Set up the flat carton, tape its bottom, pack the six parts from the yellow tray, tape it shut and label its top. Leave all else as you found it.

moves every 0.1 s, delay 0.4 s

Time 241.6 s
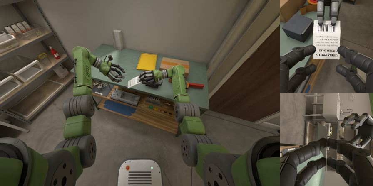C552 R505630383403526496474403500000t519495646i518507646m482506646r482494646e558613308 L472621382577564502504499400035t518525647i518474647m482475646r482525646e440596306 E500552

L502501501 B523494486
R503501502500500500500 B529492482
B535490478
R501499500 B540488475
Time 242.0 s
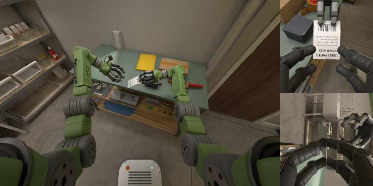C552 R505630383404526496474403499000t519495646i518507646m482506646r482494646e558613309 L472621382577564502504499400035t518525647i518474647m482475646r482525646e440596307 E500552

B544487473
B546486470
B548485469
B550484468
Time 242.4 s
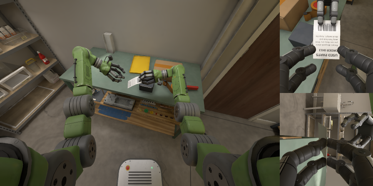C552 R505630383404526496474403499000t519495646i518507646m482506646r482494646e557612307 L472621382577564502504498400035t518525647i518474647m482475646r482525646e439596304 E500552

B551484468
B550485468
B548486470
B545486472
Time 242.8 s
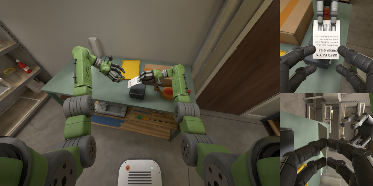C552 R505630383404526496474403499000t519495646i518507646m482506646r482494646e557612306 L472621382577564502504499400035t518525647i518474647m482475646r482525646e439596303 E500552

B541487474
B537489476
B532491479
B526492483
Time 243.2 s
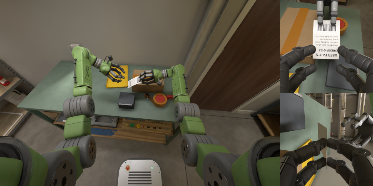C553 R505630382404526496474403500000t519495646i518507646m482506646r482494646e557612305 L472621381577564502504498400035t518525647i518474647m482475646r482525646e439596302 E500552

B520494487
B514496492
B507498496
hold
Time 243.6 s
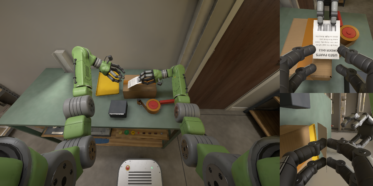C553 R505630382403526496474403500000t519495646i518507646m482506646r482494646e557613305 L472621381576564502504498400035t518525647i518474647m482475646r482525646e439596303 E500552

hold
hold
hold
hold
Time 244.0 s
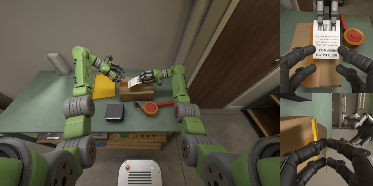C553 R505630382403526496474403500000t519495646i518507646m482506646r482494646e558613306 L472621381576564502504498400035t518525647i518474647m482475646r482525646e440596304 E500552

hold
hold
hold
hold
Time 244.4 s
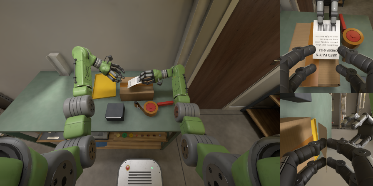C552 R505630383404526496474403499000t519495646i518507646m482506646r482494646e558613308 L472621382577564502504499400035t518525647i518474647m482475646r482525646e440596306 E500552

L503512498
L505524498501500500500
L504519499
L501507499
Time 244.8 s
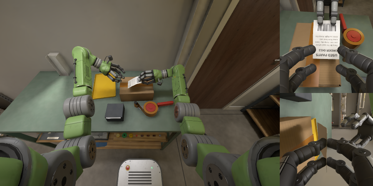C552 R505630383404526496474403499000t519495646i518507646m482506646r482494646e558612307 L472621381577564502504498400035t518525647i518474647m482475646r482525646e440596306 E500552

hold
hold
hold
hold
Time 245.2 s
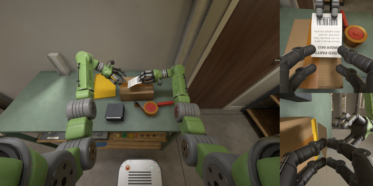C552 R505630383404526496474403499000t519495646i518507646m482506646r482494646e558612308 L474628382577564502504499400035t518525647i518474647m482475646r482525646e441601305 E500552

hold
L501498498
hold
hold
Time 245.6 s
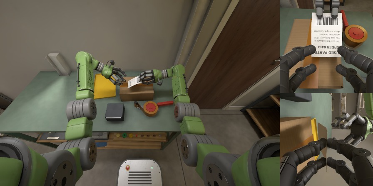C552 R505630383404526496474403499000t519495646i518507646m482506646r482494646e558612308 L473628382577564502504499400035t518525647i518474647m482475646r482525646e441601305 E500552

hold
R502512500500500497500 L511507500
R504525501501500492500 L522514501
R505526501501500487500 L528517501
R505522501501500483500 L528516501
R505518499501500480500 L527516501
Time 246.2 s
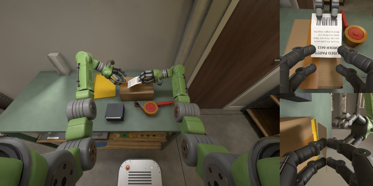C552 R505630383404526496474403499000t519495646i518507646m482506646r482494646e558612308 L474628381577564502504499400035t518525647i518474647m482475646r482525646e441601305 E500552

R504515498501500477500 L526516501
R501513498501500475500 L522516500
R500510499502500476500 L517515499
R500506499501500484500 L514515499
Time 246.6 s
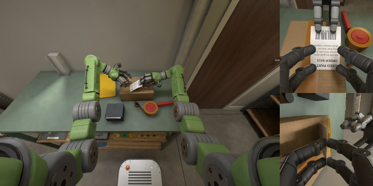C552 R507641384410542496458409498000t519495646i518507646m482506646r482494646e557612308 L484635382577564502503499400035t518525647i518474647m482475646r482525646e446605304 E500552

Rt500508496i499487494m499488494r499511495 L511514499
L507511499
L504509499
L501508499
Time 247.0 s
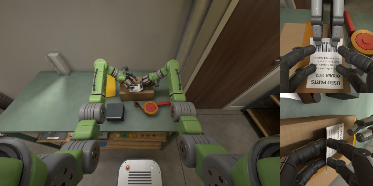C552 R508648384429571497429429497000t519495646i518507646m482506646r482494646e552611308 L494642383577564502503499400035t518525647i518474647m482475646r482525646e450609305 E500552

L500508499
L500506498
Lm500499501
Lm500499501r500499501
